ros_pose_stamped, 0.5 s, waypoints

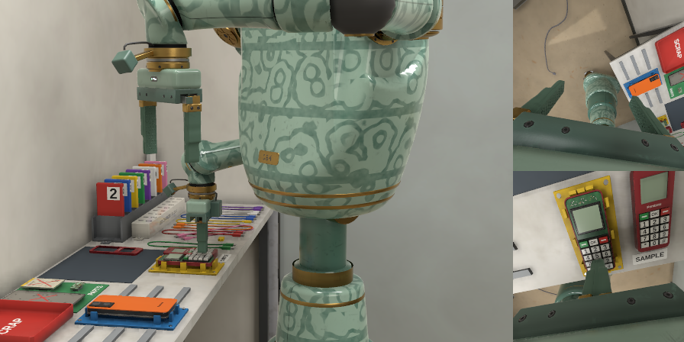R 86 -321 52, 0 0 -100, -74 -67 0, 0. L 441 135 360, 0 0 -100, 0 -100 0, 110. Base. Camera 1001 1070 503, -60 -78 -16, -79 61 0
right_pose: {position: {x: 0.0859, y: -0.3211, z: 0.0522}, orientation: {x: 0.915, y: -0.404, z: -0.001, w: 0.002}}
right_gripper: {position: 0.0000}
left_pose: {position: {x: 0.4415, y: 0.1346, z: 0.3598}, orientation: {x: -1.000, y: 0.000, z: 0.000, w: 0.000}}
left_gripper: {position: 0.1100}
base: {forward: 0.0000, left: 0.0000, turn_left: 0.000}

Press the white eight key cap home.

right_pose: {position: {x: 0.0861, y: -0.3210, z: 0.0369}, orientation: {x: 0.915, y: -0.404, z: -0.001, w: 0.002}}
right_gripper: {position: 0.0005}
base: {forward: -0.0001, left: -0.0001, turn_left: 0.000}
